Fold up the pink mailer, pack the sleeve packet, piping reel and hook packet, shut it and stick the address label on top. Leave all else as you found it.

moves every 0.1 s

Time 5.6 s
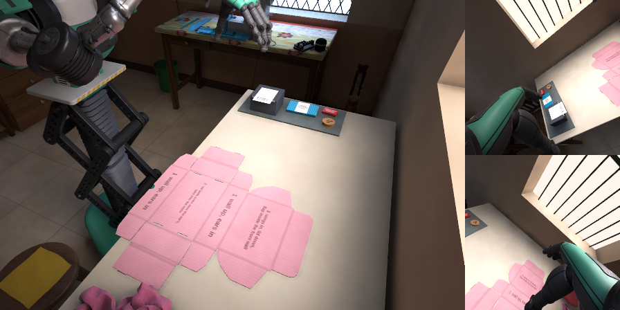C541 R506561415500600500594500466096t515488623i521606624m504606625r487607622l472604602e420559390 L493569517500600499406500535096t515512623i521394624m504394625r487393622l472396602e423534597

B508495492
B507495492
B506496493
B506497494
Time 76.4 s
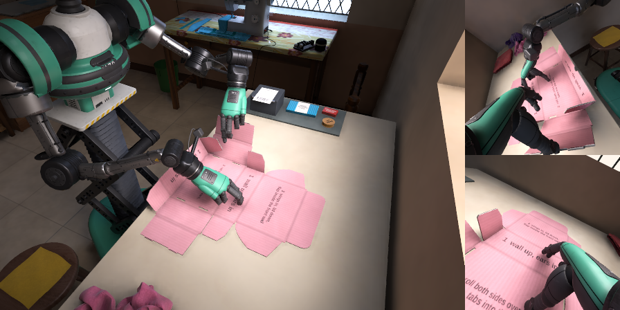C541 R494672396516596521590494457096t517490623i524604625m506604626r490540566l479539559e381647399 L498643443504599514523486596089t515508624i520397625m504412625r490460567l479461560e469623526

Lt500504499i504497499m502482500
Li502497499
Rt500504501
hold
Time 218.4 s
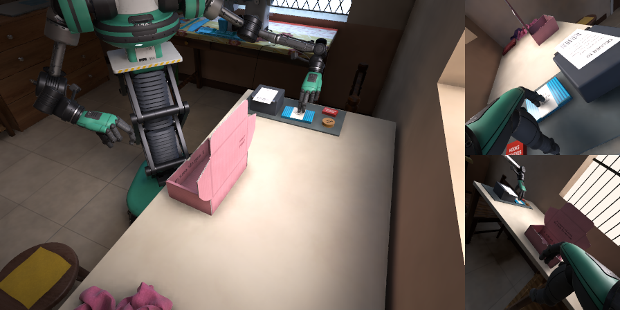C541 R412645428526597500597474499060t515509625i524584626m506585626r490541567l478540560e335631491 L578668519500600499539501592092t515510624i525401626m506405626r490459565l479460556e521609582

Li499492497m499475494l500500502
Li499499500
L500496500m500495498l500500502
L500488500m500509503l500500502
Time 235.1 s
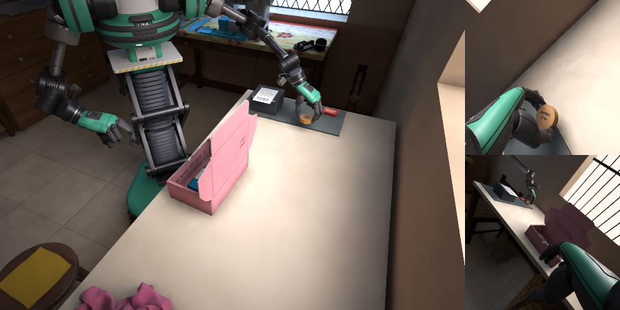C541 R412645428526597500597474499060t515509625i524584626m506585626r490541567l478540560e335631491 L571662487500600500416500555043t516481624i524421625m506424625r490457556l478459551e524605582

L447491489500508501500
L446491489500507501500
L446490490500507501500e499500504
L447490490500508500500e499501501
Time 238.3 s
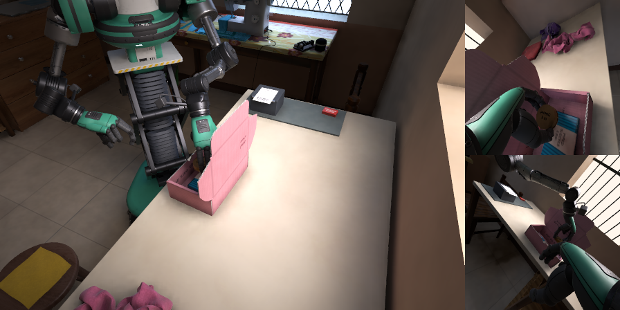C541 R412645428526597500597474499060t515509625i524584626m506585626r490541567l478540560e335631491 L477648408500600500473500596043t516481624i524421625m506424625r490457556l478459551e492614514

L501518498
L501536497
L501541498e495506503
L500534499
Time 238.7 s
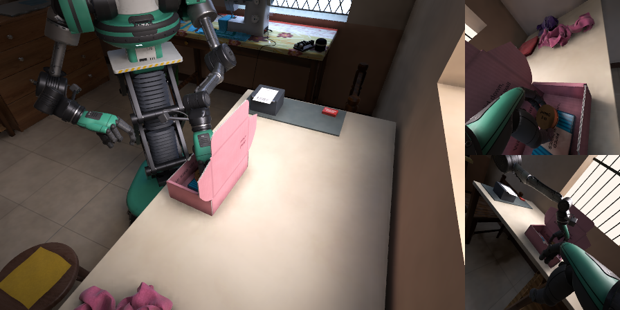C541 R412645428526597500597474499060t515509625i524584626m506585626r490541567l478540560e335631491 L477662407500600500473500596043t516481624i524421625m506424625r490457556l478459551e490615514

L500527501
L499520501t501490498i499506499m500505498
L500510500t500496500i500502500m500502500
Lt500501500i500499500m500499500
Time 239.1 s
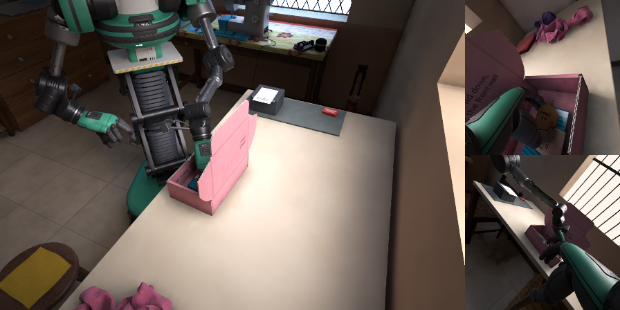C541 R412645428526597500597474499060t515509625i524584626m506585626r490541567l478540560e335631491 L477669407499600500473500596045t516482624i524421625m506424625r490457556l478459551e488617515

Lt500501500i500498500m500498500
Lt500501500i500498500m500498500
Lt500502500i500497500m500497500
Lt500507500i500494500m500494500r500501501l500501501
Lt500511500i500492500m500494501r500501502l500501504
Lt499511500i500495500r500502506l500501503
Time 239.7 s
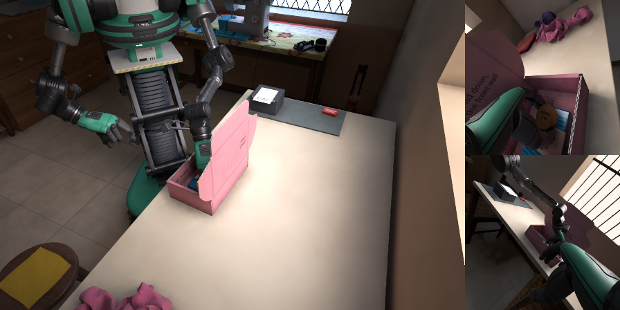C541 R412645428526597500597474499060t515509625i524584626m506585626r490541567l478540560e335631491 L477669407499600500472500596058t516488624i524414625m506417625r490458557l478459552e488617514

Lt499508500i500499500m500497501r500501504l501501506
Lt500501500i500503500m500497500r500503504l501501504
Lt500498500m500497500r500502504l501501504
L500501500t500497500m500497500l500500502
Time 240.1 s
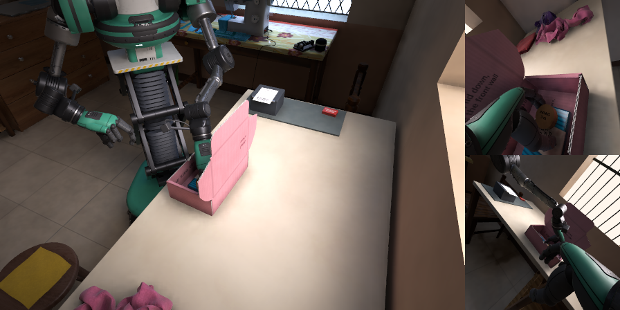C541 R412645428526597500597474499060t515509625i524584626m506585626r490541567l478540560e335631491 L477669407500600500472500596064t515494624i524414625m506415625r490461563l479461558e488617515

hold
Lr500499501
Lt500499500r500499501
Lr500499501
L500498500t500499500
L500488500
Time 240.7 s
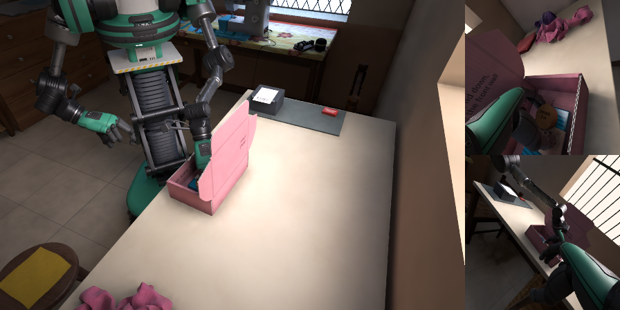C541 R412645428526597500597474499060t515509625i524584626m506585626r490541567l478540560e335631491 L477669407500600500472500596063t515492624i524415625m506414625r490460566l478461559e488617515

L500474500
L500460500m500501500
L501454504500499500500t500503500i500497500m500498500
L506466522500497500500t500508500i500492500m500493500
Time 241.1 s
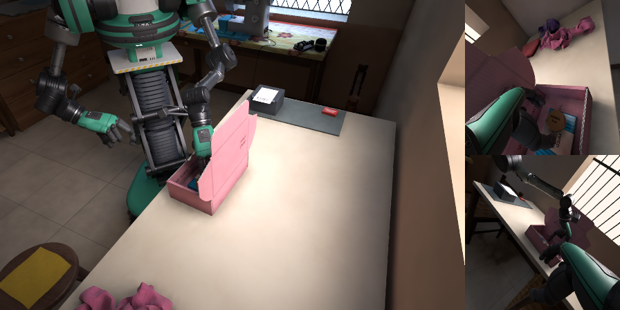C541 R412645428526597500597474499060t515509625i524584626m506585626r490541567l478540560e335631491 L477654408500600500472500596064t515492624i524414625m506413625r490460566l478461559e491615514

L512482541500496500500t500508500i500492500
L515491552501495500500e528514540
L516491554501495500500
L517492553501495500500
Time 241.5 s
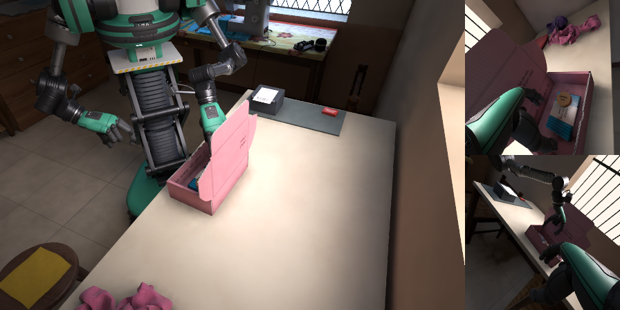C541 R412645428526597500597474499060t515509625i524584626m506585626r490541567l478540560e335631491 L484647427500600499465501594078t515500624i524406626m506407625r490460566l478461559e502620530

L519494552501494500500
L522496551501492500500
L524499550501491500500
L528501548501490500500
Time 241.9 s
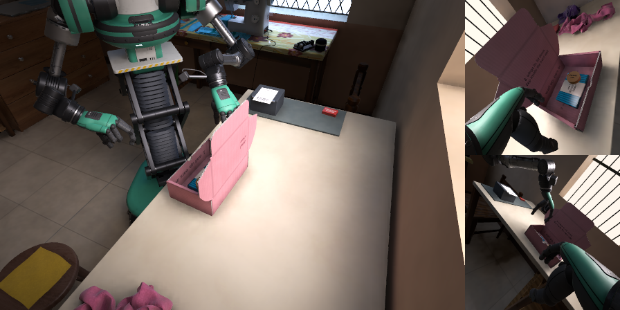C541 R412645428526597501597474499060t515509625i524584626m506585626r490541567l478540560e335631491 L493645449500600499455501589079t515500624i524406625m506407625r490460566l478461559e511622549

L532503546501489500500
L538506540501490501500
L543509534501492501500e516482542
L547510528501494500500
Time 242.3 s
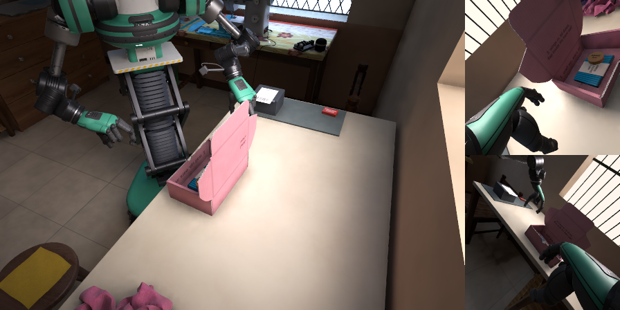C541 R412645428526597500597474499060t515509625i524584626m506585626r490541567l478540560e335631491 L509648466499600500443500582079t515500624i524406625m506407625r490460566l478461559e518617568

L549510523500495499500
L550510521500495500500
L550509522500494500500
L550506524500494499500
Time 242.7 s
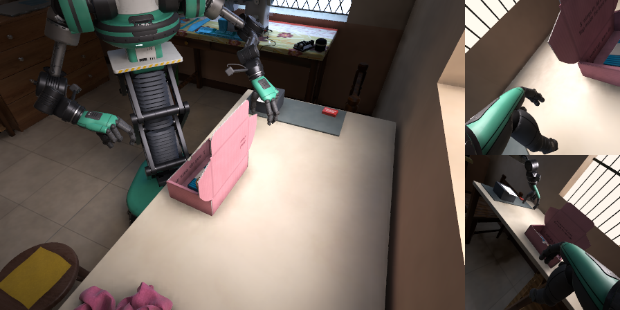C541 R412645428526597500597474499060t515509625i524584626m506585626r490541567l478540560e335631491 L531652475499600500437500577079t515500624i524406625m506407625r490460566l478461559e522608580

L549505525500494499500
L548505526500493500500
L548505525500493500500
L549505525501494500500e504482512
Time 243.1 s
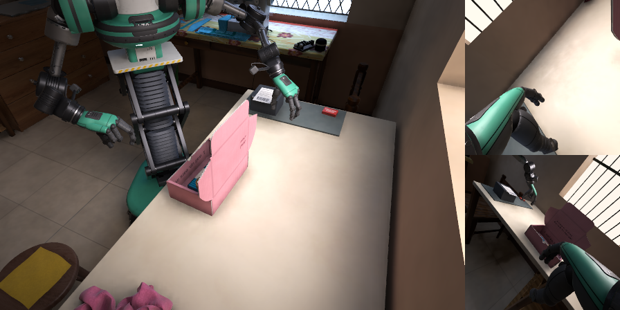C541 R412645428526597500597474499060t515509625i524584626m506585626r490541567l478540560e335631491 L552655486499600499429500571079t515500624i524406625m506407625r490460566l478461559e525600588

L549505525501494500500e504484509
L549505525500494499500e502488507
L548506526500493499500
L548505526500493500500
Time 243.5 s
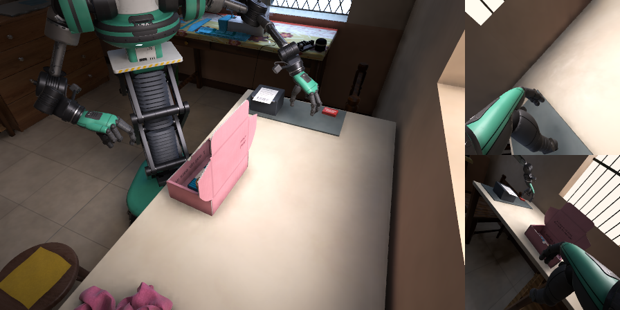C541 R412645428526597500597474499060t515509625i524584626m506585626r490541567l478540560e335631491 L573657496500600500423500564079t515500624i524406625m506407625r490460566l478461559e526594591

L549505526500494500500
L549504525500494499500
L549505525500493499500
L549506526500493499500
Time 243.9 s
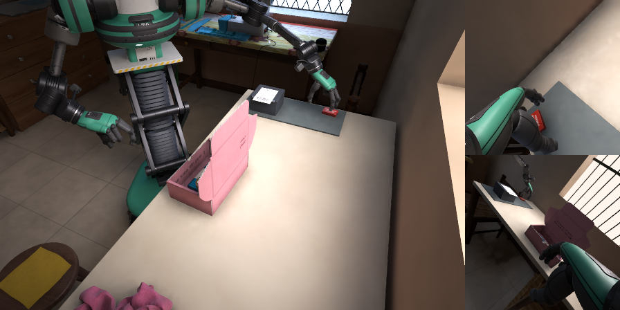C541 R412645428526597500597474499060t515509625i524584626m506585626r490541567l478540560e335631491 L594659507499600499417500556079t515500624i524406625m506407625r490460566l478461559e527594589

L545505524501494500500
L527503515
L509501505500499499500
hold
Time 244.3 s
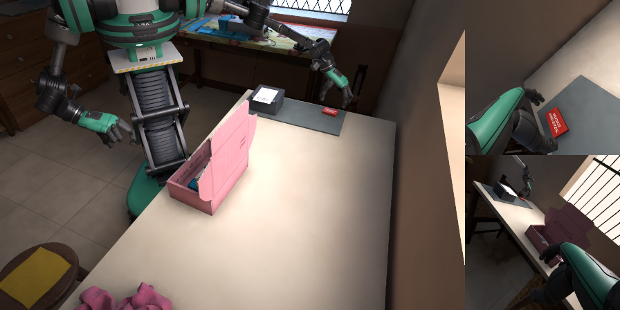C541 R412645428526597500597474499060t515509625i524584626m506585626r490541567l478540560e335631491 L607661513499600500415500552079t515500624i524406625m506407625r490460566l478461559e528596585

hold
hold
hold
L500514499
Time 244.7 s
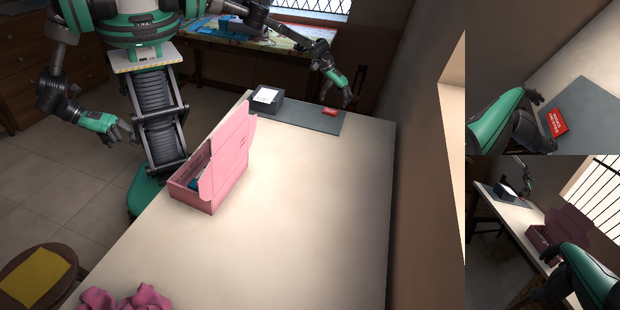C541 R412645428526597500597474499060t515509625i524584626m506585626r490541567l478540560e335631491 L607661513500600500415500552079t515500624i524406625m506407625r490460566l478461559e527596585

L499526499
L499529499
L500523500
L500513500
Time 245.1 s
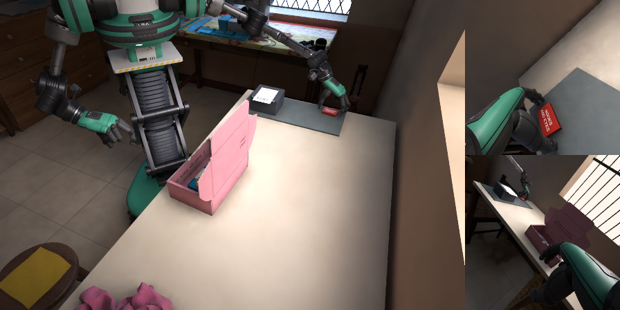C541 R412645428526597500597474499060t515509625i524584626m506585626r490541567l478540560e335631491 L607672513500600500415500552079t515500624i524406625m506407625r490460566l478461559e526602581

L499504500
hold
Lm500499500
Lt500497500i500502500m500503500
L500501501t500496500m500502500
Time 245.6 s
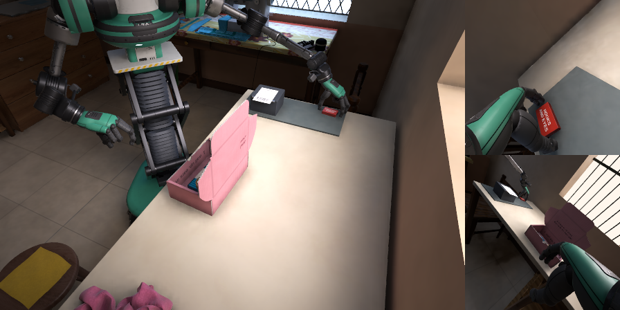C541 R412645428526597500597474499060t515509625i524584626m506585626r490541567l478540560e335631491 L607672513500600499414500552078t515500624i524407625m506407625r490460566l478461559e526602581

L500499501t501490500i500504500m500505500r500500498l501500498
Lt501484501i500507501m500508500r500500497
L500499500t501484500i500508500m500509500r500500497l501500497
Lt500487500i500508500m500508500r500500497
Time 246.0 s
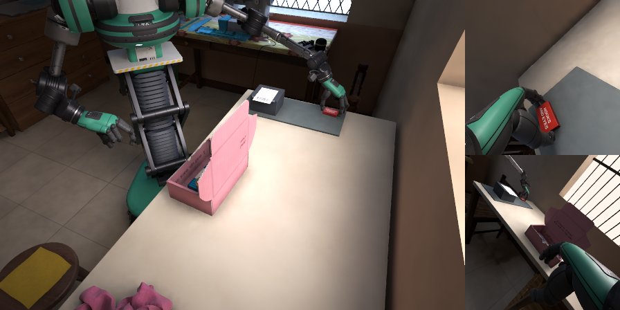C541 R412645428526597500597474499060t515509625i524584626m506585626r490541567l478540560e335631491 L607672513500600500415500552057t516486625i524415626m506415625r490460563l479460557e526602581

Lt500489498i500507499m500508499r500500497l501500498
Lt500488498i499508499m500509499r500500497l500500498
Lt500487498i499508499m500509499r500500497l500500498
Lm500509499l500500498
Lt501486498i500507500m500508499r500499498l500499498
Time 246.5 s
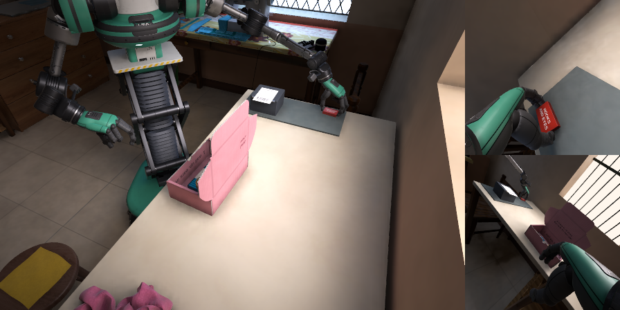C541 R412645428526597500597474499060t515509625i524584626m506585626r490541567l478540560e335631491 L607672513500600500415500552054t515487624i523417625m506417625r490460559l479460554e526602581

Lr500499498l500499498
hold
R498499499500501500500 L500498500
R490497491500507500500 L500492500r499499499l500499499
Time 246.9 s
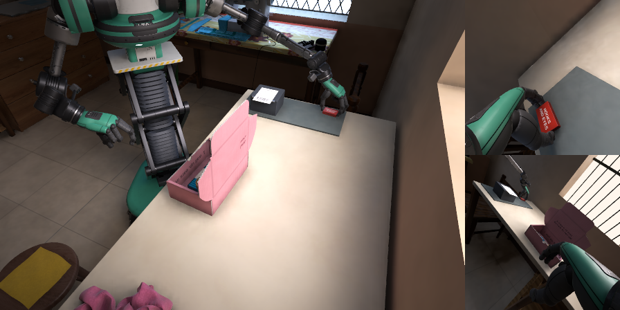C541 R412645428526597500597474499060t515509625i524584626m506585626r490541567l478540560e334631492 L607672513500600500415500552054t516487624i524417625m506417625r490459557l479459552e526602581

R480495482500514501500 L500486500
R475495478500517501500 L499489500
R475494477500518501500 Lr500498499
R475494478500518502500
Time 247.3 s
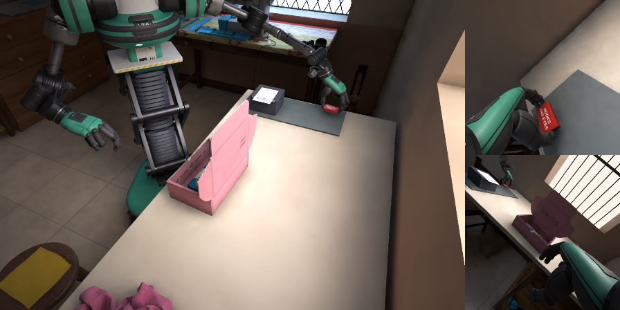C541 R402643419524597495594475476060t515509625i524584626m506585626r490541567l478540560e331630494 L607668513500600500414500552054t516487624i524417625m506417625r490458556l478458551e526600583

R476494478500518502500
R476494478500517501500
R476494478500517501500e499501501
R475494478500518502500e500501500
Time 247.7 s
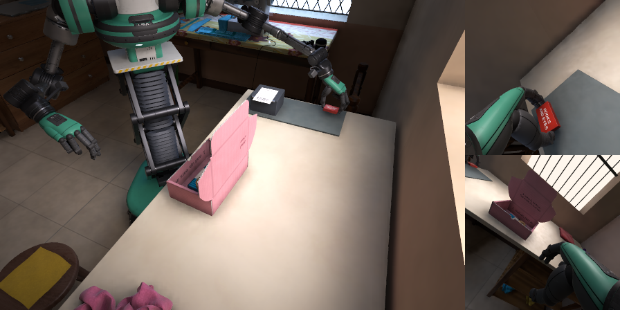C541 R391640410520597490585477453060t515509625i524584626m506585626r490541567l478540560e329629495 L607668513500600500415500552054t516487624i524417625m506417625r490457556l478458551e526600583

R476494478500518502500
R476493477500517501500
R478494479500516501500
R485496487500511501500
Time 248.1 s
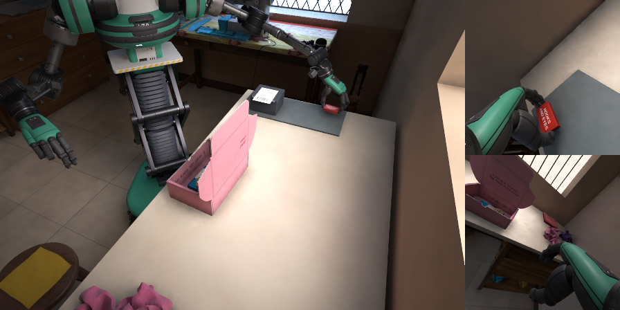C541 R381638400516598486571479433060t515509625i524584626m506585626r490541567l478540560e329629494 L607668513500600500414500552054t516487624i524417625m506417625r490457556l478458551e526600583

hold
hold
hold
B502496505
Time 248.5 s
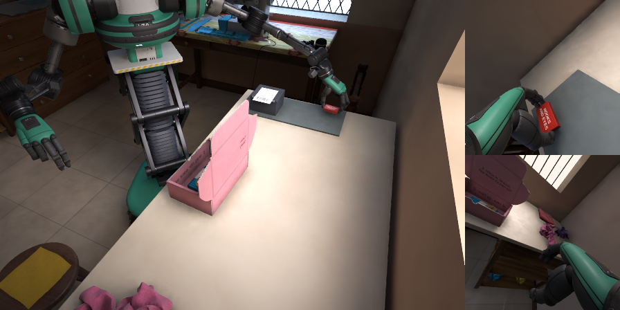C541 R379637399515598485568479430060t515509625i524584626m506585626r490541567l478540560e329629494 L607668513500600500415500552054t516487624i524417625m506417625r490457556l478458551e526600583

B507487519
B513475537
B517466550
B519463554
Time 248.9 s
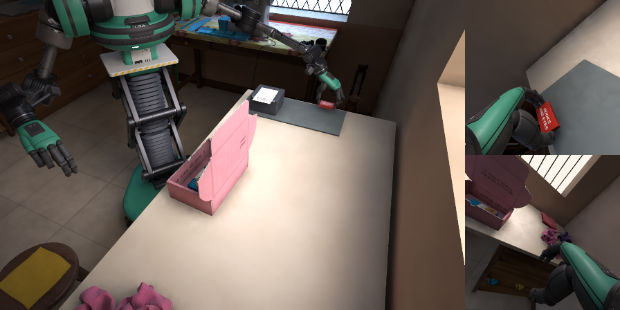C541 R388637389516598486575479437060t515509625i524584626m506585626r490541567l478540560e328629478 L603669524500600499410500543054t516487624i524417625m506417625r490457556l478458551e516600586

B517467549
B512476535
B505489517
B503491514
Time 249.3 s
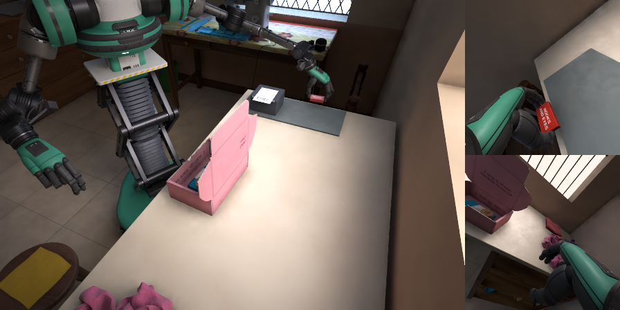C541 R396638376518598489581479445060t515509625i524584626m506585626r490541567l478540560e328629460 L596668534500600500406500534054t516487624i524417625m506417625r490457556l478458551e504600587

B505481527
R499500500 B509467544
B511460552
B511461550
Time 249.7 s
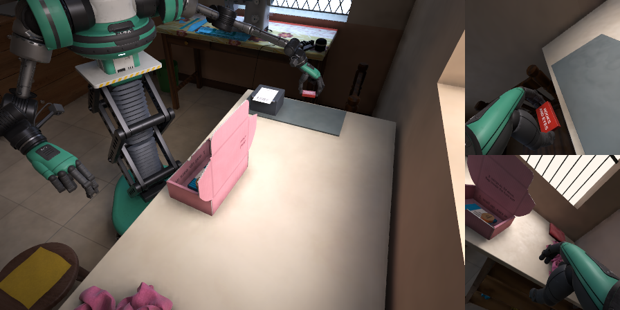C541 R407637369518598490587479455060t515509625i524584626m506585626r490541567l478540560e329629443 L587668548500600499403500523054t516487624i524417625m506417625r490457556l478458551e489600589

B509470540
B505484522
B502491513
B501485522
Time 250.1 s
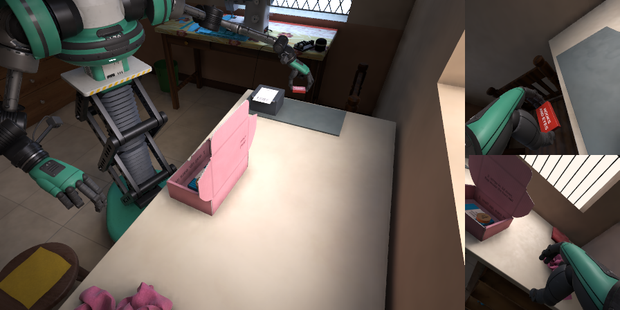C541 R414638362519598492590479462060t515509625i524584626m506585626r490541567l478540560e331629430 L579668555500600500401500515054t516487624i524417625m506417625r490457556l478458551e478600589

B502471540
B503461551
B503458552
B503464545
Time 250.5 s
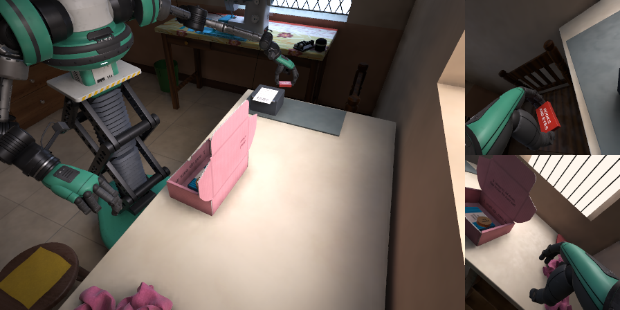C541 R424638356520598495594479474060t515509625i524584626m506585626r490541567l478540560e333629412 L562667570500600500400500501054t516487624i524417625m506417625r490457556l478458551e458600589

B502478530
hold
L504505505
hold
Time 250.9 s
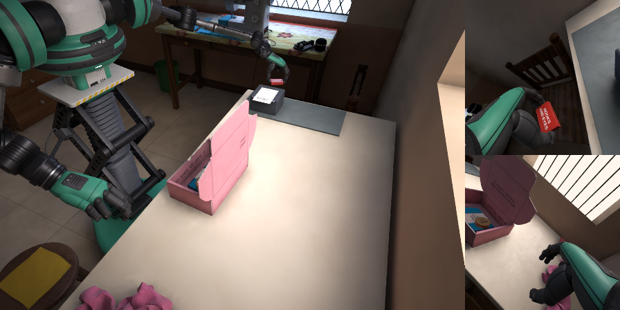C541 R430637354520598496596479480060t515509625i524584626m506585626r490541567l478540560e335629405 L556668575500600500400500496054t516487624i524417625m506417625r490457556l478458551e450600589

hold
hold
hold
hold
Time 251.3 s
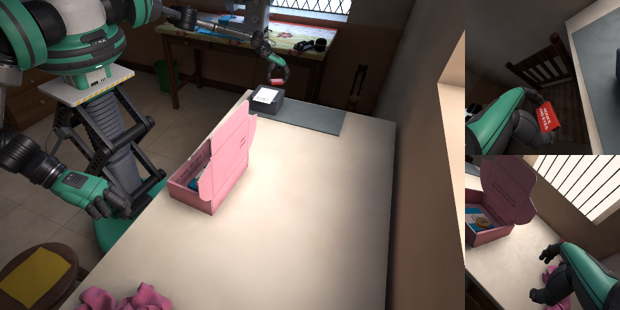C541 R429638354521598496596479480060t515509625i524584626m506585626r490541567l478540560e335629405 L556668575500600500400500496054t516487624i524417625m506417625r490457556l478458551e450600589

hold
hold
hold
L500476499500502500500
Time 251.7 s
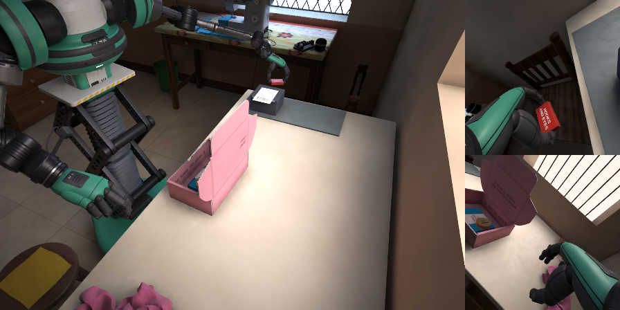C541 R430637354521598496596479480060t515509625i524584626m506585626r490541567l478540560e335629405 L556668575500600500400500496054t516487624i524417625m506417625r490457556l478458551e450600589

L499454499500503500500
L498445497500504500500
L495449492500505500500
L488457479500506500500
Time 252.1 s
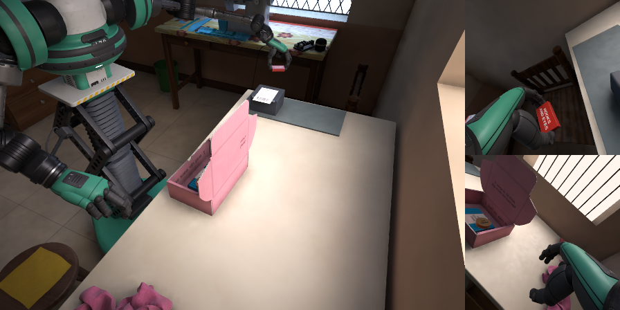C541 R430637354521598496596479480060t515509625i524584626m506585626r490541567l478540560e335629405 L555648574501600500400501501054t516487624i524417625m506417625r490457556l478458551e449589595

L479469467500506501500
L474484459500505501500
L471494456500504500500
L470499455499504500500
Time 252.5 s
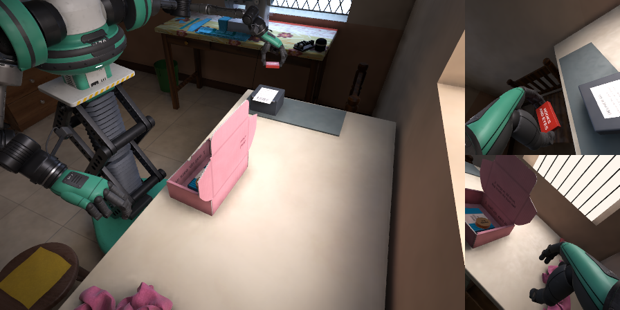C541 R430637354521598496596479480060t515509625i524584626m506585626r490541567l478540560e335629405 L545639558501600500400501509054t516487624i524417625m506417625r490457556l478458551e444590598

L470500456499504501500
L471501456500505501500
L471501455500505501500e502497500
L471500455500504500500e505493500
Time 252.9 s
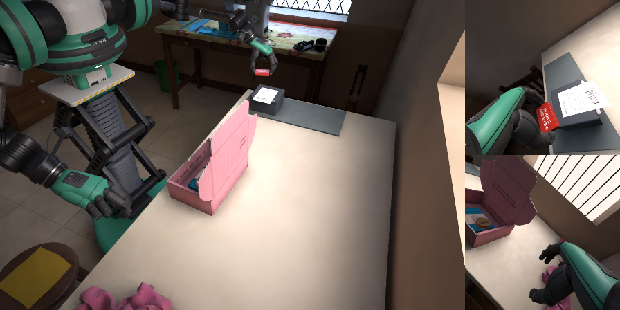C541 R430637354521598496596479480060t515509625i524584626m506585626r490541567l478540560e335629405 L532639539500600500401500516054t516487624i524417625m506417625r490457556l478458551e442592598

L471500455500504500500m500509498
L471500455499504501500
L471500455499504501500
L471500456500504500500
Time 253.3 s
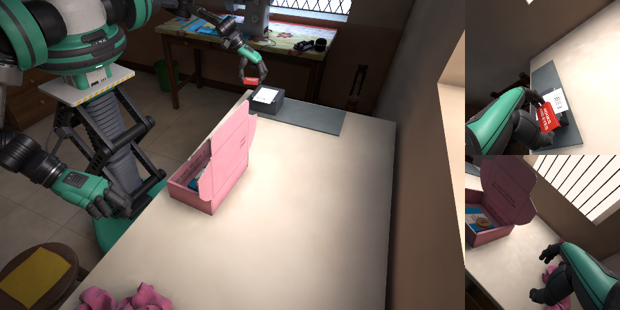C541 R430637354520598496596479480060t515509625i524584626m506585626r490541567l478540560e335629405 L519639519500600500402500521054t516487624i524417625m506418625r490457556l478458551e448587597

L471500457500504500500
L471500456499504501500
L471501455499505501500
L472501454499505500500
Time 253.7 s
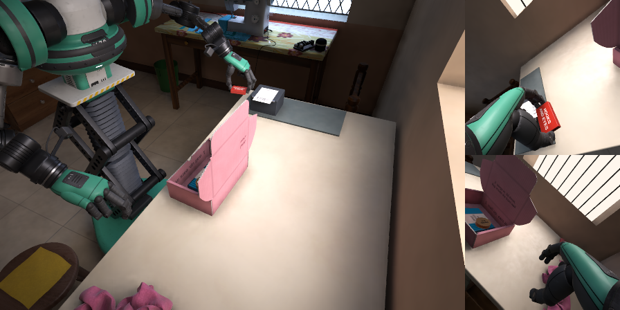C541 R430637354520598496596479480060t515509625i524584626m506585626r490541567l478540560e335629405 L506639501500600500404500527054t516487624i524417625m506418625r490457556l478458551e452598588

L474502452500505500500
L478503451500504501500
L481504450500504501500
L485506449500504500500
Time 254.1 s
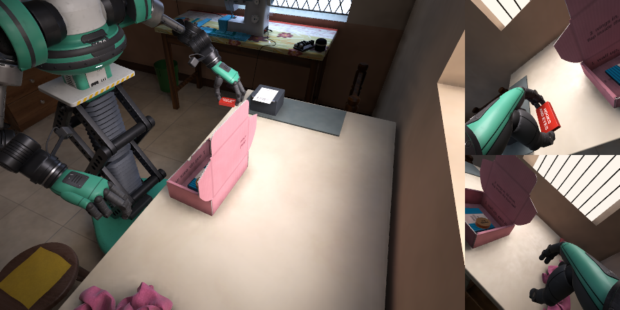C541 R430637354520598496596479480060t515509625i524584626m506585626r490541567l478540560e335629405 L496640480500600500406499534054t516487624i524417625m506418625r490457556l478458551e456613570

L488507448500505500500
L491507448499505500500
L492507448499504500500
L492508448500504500500
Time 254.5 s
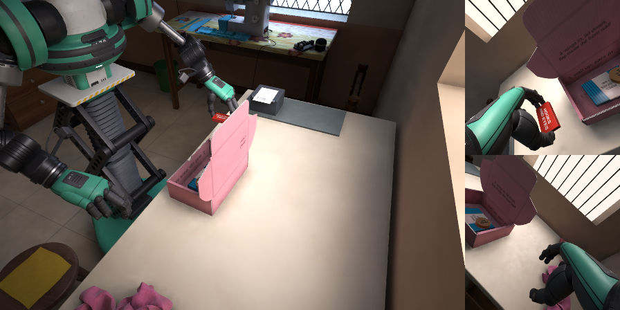C541 R430637354520598496596479480060t515509625i524584626m506585626r490541567l478540560e335629405 L491643457499600500408499540054t516487624i524417625m506418625r490457556l478458551e459621549

L492508448500504500500e503503455
L492508449499504500500e501500456
L493508449499504499500e498498457
L493508448499504500500e496496456
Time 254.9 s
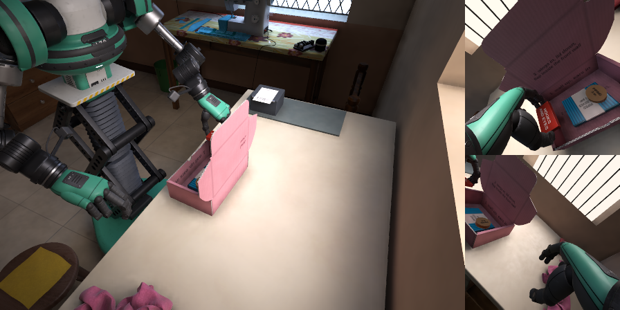C541 R430637354520598496596479480060t515509625i524584626m506585626r490541567l478540560e335629405 L487647435500600501411499546054t516487624i524417625m506418625r490457556l478458551e459621529

L493507452499504500500
L496505470
L499502490
hold
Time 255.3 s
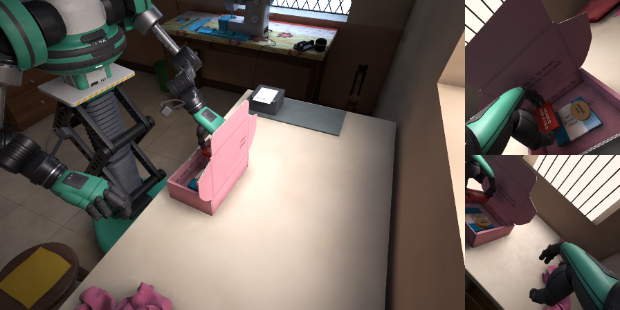C541 R430638354521598496596479480060t515509625i524584626m506585626r490541567l478540560e335629405 L485649421500600501413500549054t516487624i524417625m506418625r490457556l478458551e457619517

hold
hold
hold
hold
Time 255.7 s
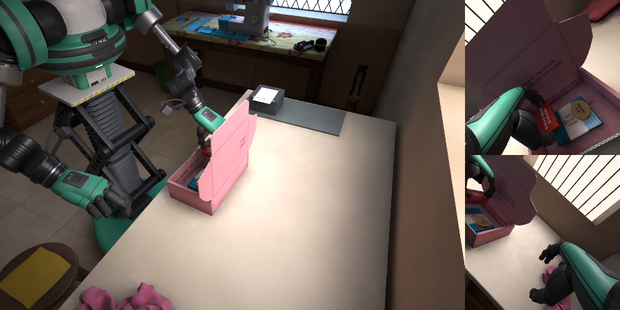C541 R430637354521598496596479480060t515509625i524584626m506585626r490541567l478540560e335629405 L485649422500600500413500549054t516487624i524417625m506418625r490457556l478458551e457619518

L500500501
hold
hold
hold
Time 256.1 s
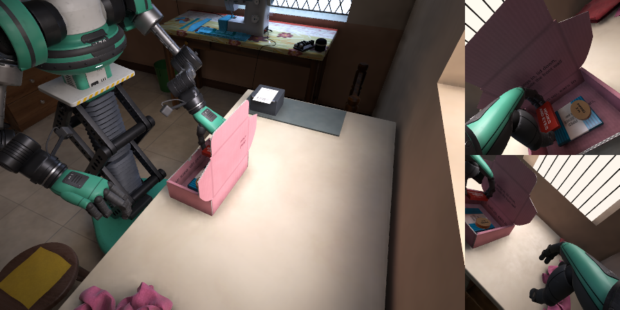C541 R430637354521598496596479480060t515509625i524584626m506585626r490541567l478540560e335629405 L485649422500600500413500549054t516487624i524417625m506418625r490457556l478458551e457620518

L503518501
L505536501
L503540502
L501534501
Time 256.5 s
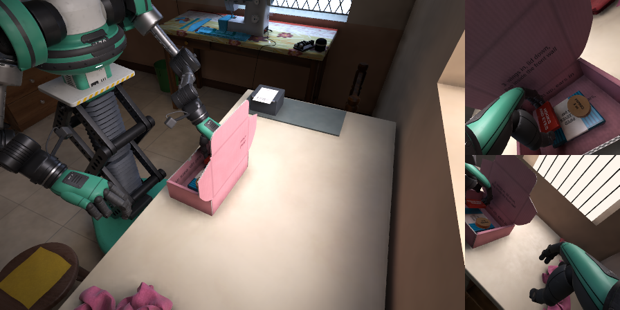C541 R430637354521598496596479480060t515509625i524584626m506585626r490541567l478540560e335629405 L486661422500600500413500549054t516487624i524417625m506418625r490457556l478458551e455622519

L500527500
L499520500t501489499i499505500m500506499
L499510500t500496500i500502500m500502500
Lt500501500i500499500m500499500
